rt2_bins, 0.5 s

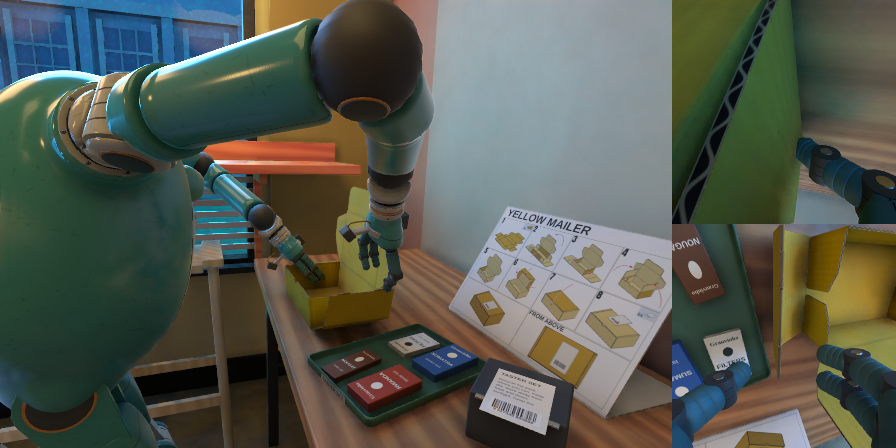R 441 -258 161, 25 35 -90, 15 91 39, 50, tips 0 -34 146, 12 33 147, -12 33 147. L 511 76 36, 57 -37 -74, 40 90 -14, 3, tips 0 16 144, 12 -5 145, -12 -4 145. Base. Camera -39 -792 401, 56 80 -20, 82 -57 3

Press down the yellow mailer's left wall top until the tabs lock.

0 121 95 83 125 129 128 153 128 128 128 128 128 128 128 128 128 128 128 128 128 128 128 255 128 128 128 128 128 129 128 129 127 128 128 128
